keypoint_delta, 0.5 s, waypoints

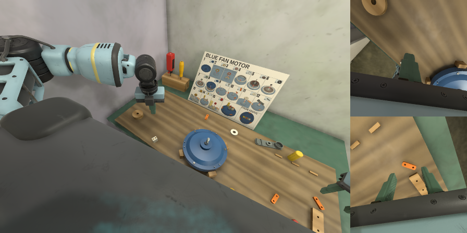R 528 487 52, 0 100 -1, 58 0 -82, 53. L -100 427 389, -1 100 0, 100 1 2, 0. Base. Camera 576, 0 77 64, 100 0 0

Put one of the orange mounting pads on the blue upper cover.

R499547497539500514458500487 L500500500504500500495500500 B500500500
